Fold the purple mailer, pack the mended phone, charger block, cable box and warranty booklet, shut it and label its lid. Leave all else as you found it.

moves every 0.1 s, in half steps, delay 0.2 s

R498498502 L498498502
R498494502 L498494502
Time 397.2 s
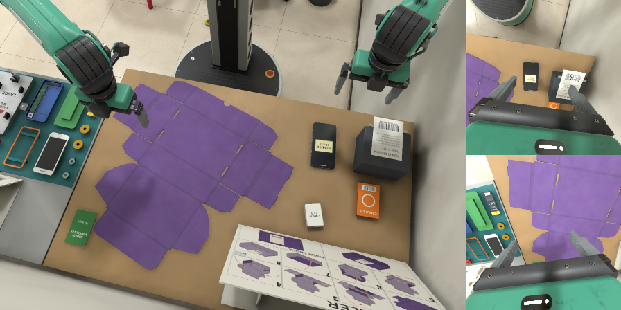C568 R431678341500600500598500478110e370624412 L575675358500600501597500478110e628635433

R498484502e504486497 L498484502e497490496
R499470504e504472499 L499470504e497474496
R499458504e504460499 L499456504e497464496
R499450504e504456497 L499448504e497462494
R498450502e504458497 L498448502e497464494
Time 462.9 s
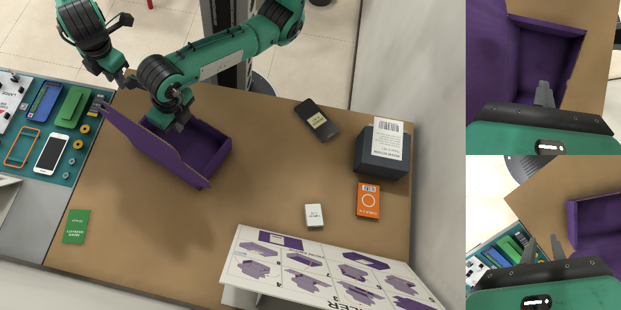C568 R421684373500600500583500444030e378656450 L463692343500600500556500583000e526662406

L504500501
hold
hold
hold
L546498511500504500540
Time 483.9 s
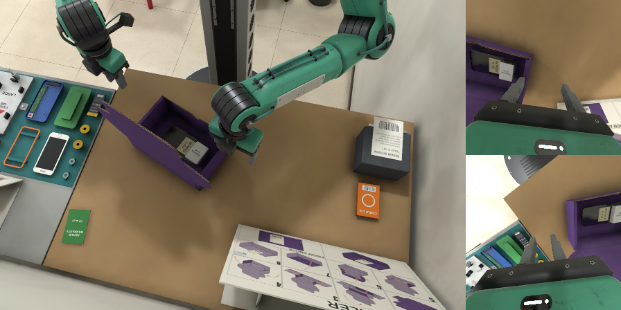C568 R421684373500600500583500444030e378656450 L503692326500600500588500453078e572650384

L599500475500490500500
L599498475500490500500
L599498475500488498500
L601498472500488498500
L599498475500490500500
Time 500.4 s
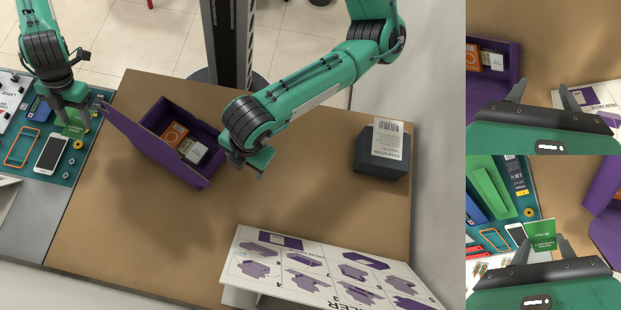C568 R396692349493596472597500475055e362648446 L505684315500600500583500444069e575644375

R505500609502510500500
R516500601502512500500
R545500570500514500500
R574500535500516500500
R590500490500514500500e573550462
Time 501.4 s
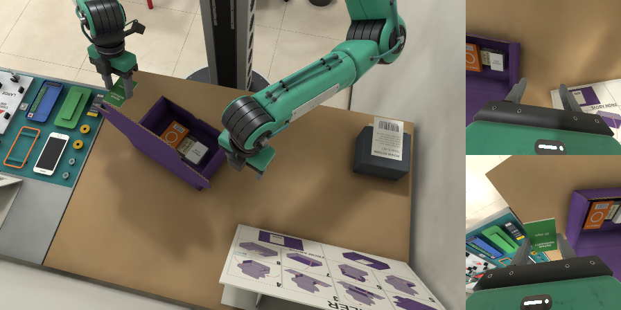C568 R422692369487596475589500454055e377656461 L505684315500600500583500444069e575644375

R588498444498510500500
R587498444498508500500
R587498444500508500500
R579496447500508500500
R550496470500506498500
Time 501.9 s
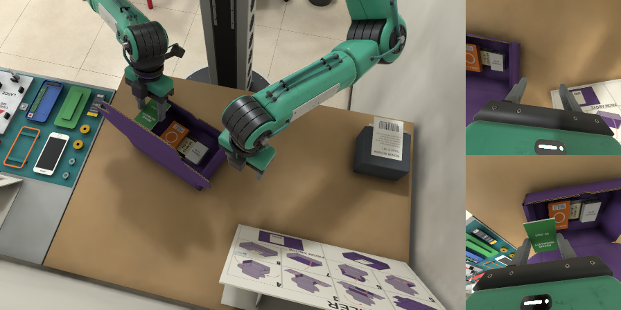C568 R446692353484596476584500446055e400662441 L506684315500600500583500444069e575644375

R517498491
hold
hold
hold
hold
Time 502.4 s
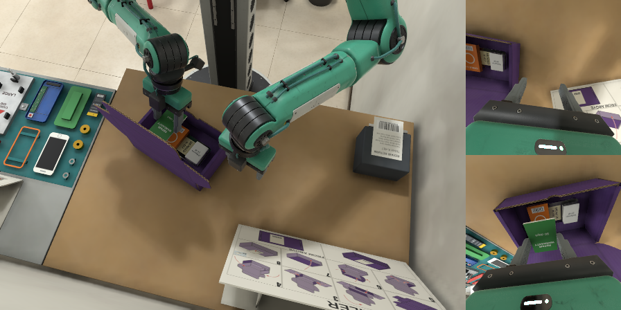C568 R455692347484596477582500443055e411662433 L506684315500600500583500444069e575644375

hold
hold
R496498503498500500500
hold
hold
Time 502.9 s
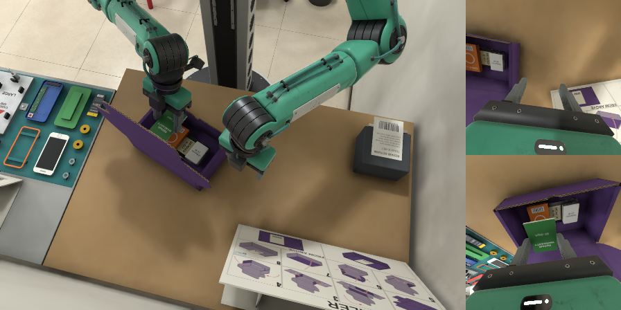C568 R455692347484596476582500443055e411662433 L506684315500600500583500444069e575644375

hold
R499532506e492502503
R499564508
R497574509
R499566506
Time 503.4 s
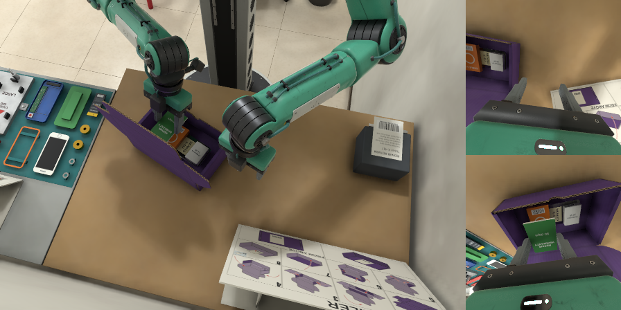C568 R455696347484596476582500443055e410662434 L506684315500600500583500444069e575644375

R501552504
R500534502
R500516502
R498504502500500500514 L498496502500502502497
L492490503499518506496
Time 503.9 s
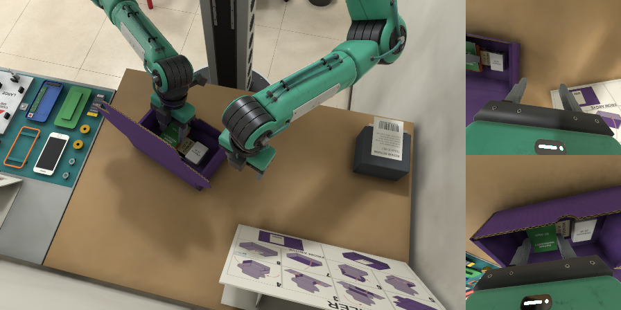C568 R455711348484596476582500443055e410663437 L506684315500600500583500444069e575644375

R498490502 L489482506498534512497
R498454502 L487476506496540515500
R496414503500496500497e491494483 L487476506496542515497
R489398508498486498500e473494484 L486476504496542515500
R478404514498474498497e454494491 L486476504497542517497
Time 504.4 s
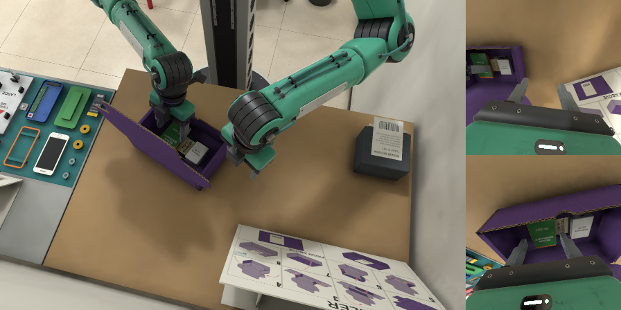C568 R455705348484596476582500443069e410663437 L504681316491600500567506426060e578642375

R465426524495460497500e430492505 L484476504497542517500
R458446527493448497497 L484476504496542515497
R454458529493444497500 L484478504498542514500
R452460530495442497497 L484478504498542514497
R454460529495442495500 L486478502498542514500
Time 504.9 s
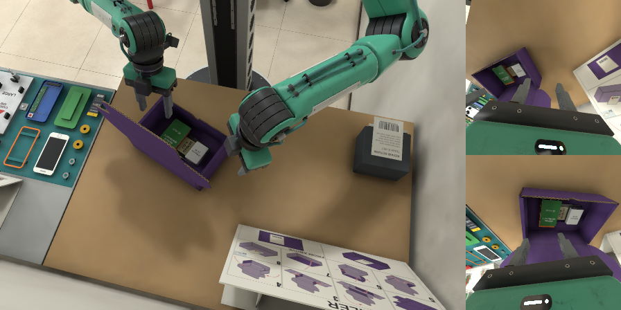C568 R447684352495595468597496474060e395660437 L500675316477597503532511406054e583638373

R456462527493442495497 L484478500497542517500
R456462527493444495500 L482476499497540517500
R453460525493444495497 L481478497496540515500
R452460519493442495500 L476478491498542514500
R453462507491444495500 L471478484498542514500
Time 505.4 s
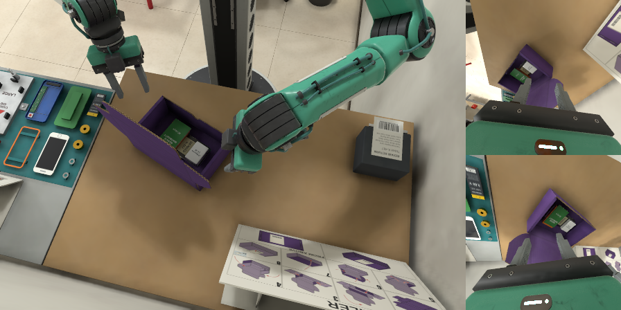C568 R435674359517593466596492528051e369651443 L496669316466593513492511401051e584635369

R451464483489444496500 L465478471497540517500
R450468461487444496500 L460478462497540517500
R454472436485450496500 L454480452498538512500
R458476424485458496500 L454482450498534510500
R474484449490474498500 L469486468497520509500
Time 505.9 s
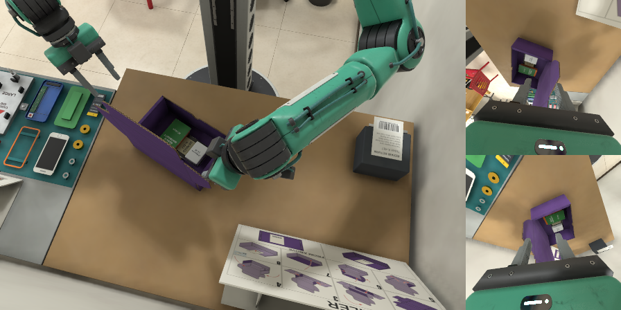C568 R422665355537589472569494572051e347635444 L487664309460588525455505411051e576632360

R491492483
hold
hold
L502500502
hold
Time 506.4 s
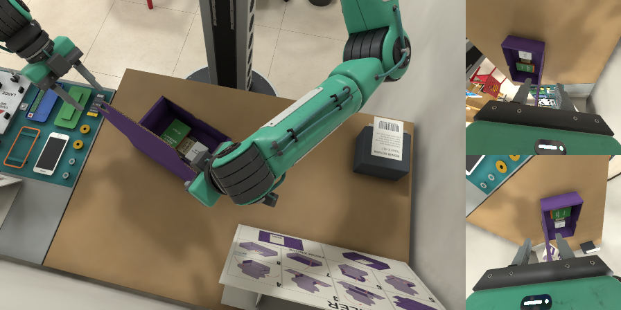C568 R417662346543586473556498583051e344631438 L481662303459586529444501417051e567630353

R500502498
R502502500
hold
hold
hold
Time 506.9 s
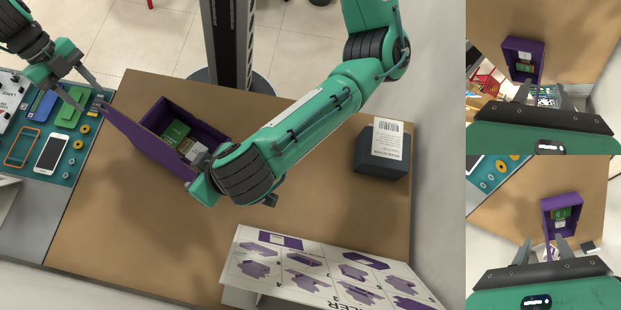C568 R418663346543586473557498582051e344631438 L481662303459587529444502417051e567630353

hold
R513522494 L494522515
R528544486500498500500 L488544528500498500500
R536556482 L485556535
R532548485 L486548530500498500500
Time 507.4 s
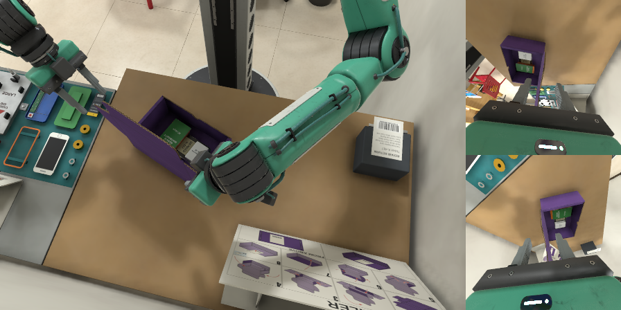C568 R419666345543586473556498583051e345632437 L481666305459587529444502417051e567631354

R521530493 L491530522
R508510499500498502460 L496510511500500500460
R500500502500498502460 L498498502500500500460
R498498502500500500460 L500498502500500500462
hold
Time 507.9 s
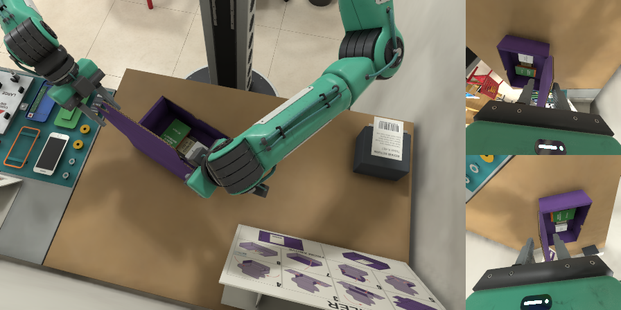C568 R425675342543587474555498584030e351637434 L478674310459587529445502417028e567635359

hold
hold
R500498502500504500500 L500498502500496500500
R503496506500524500500 L503498506500476500500
R507496509500544500500 L505498509498456500500
R512498514498556500500 L508498515496444501500
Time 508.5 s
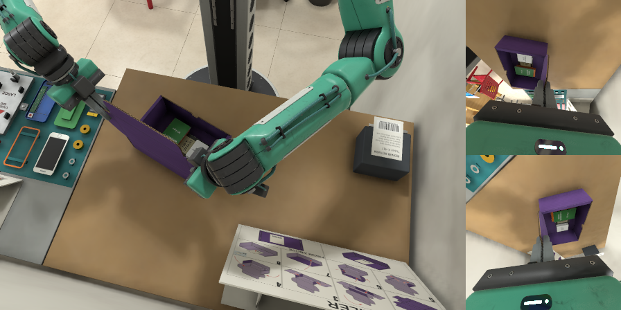C568 R425675342542587474556498583002e351637434 L478674310459586529446502416002e567635359

R514498514498560500500 L509498517496440501500
R514498512498562500500 L507500517496438503500e521530559
R514500510496562501500 L504500516496440503500e513532561
R513500508496562501500 L502502516496438503500
R515500508496560501500 L500500516497440505500
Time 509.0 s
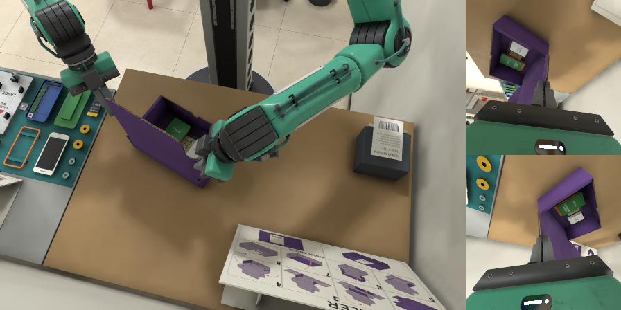C568 R427674344523586455588500547002e360645442 L479674313450586504492500400002e575642372

R517500507494560501500 L500500516495438505500
R517500507494560501500 L499502518495438507500
R517502507492562499500 L497502521493440509500
R517502505490560500500 L497504521494442511500
R517502505488558500500 L497504519494442513500e446542585
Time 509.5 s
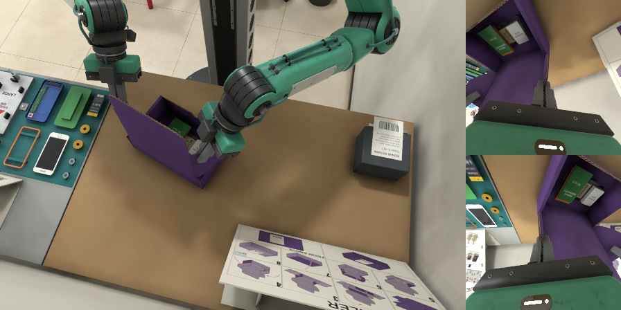C568 R431675346493584446600503491002e381657446 L480674317453584472548497412002e575651389

R519504507486554500500 L497504519492444513500
R520506511482546503500 L499508522487454518500
R521510517475538506500e549510517 L502512526481462521500
R522516523468522513500e517504530 L509518531472478527500
R523524529461510522500e496502539 L515526534462492528500
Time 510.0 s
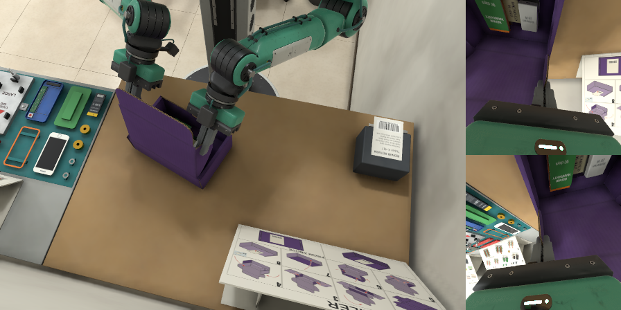C568 R435676348462575446582499442002e404663449 L480675321466576444585500447002e564660412

R523532533456502529500e488500538 L518534538454498529500
R521534533456500529500e488500528 L518538536456500529500
R513522520474500518500 L508526527474502518500
R503508506491500507500 L500512512493502505500
R500502498
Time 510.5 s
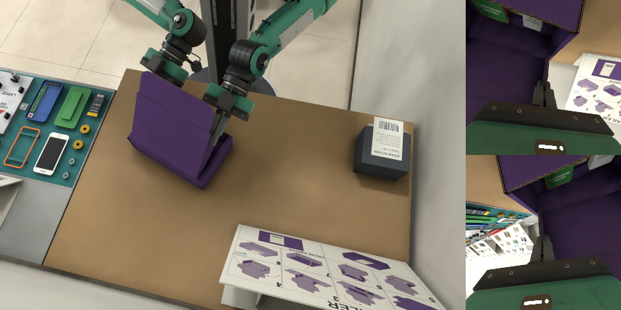C568 R441682355444541428576491436002e404664458 L484681329457540419589508456002e566658445

hold
R500500498502500502500 L497504505502502500522
hold
hold
R500500500
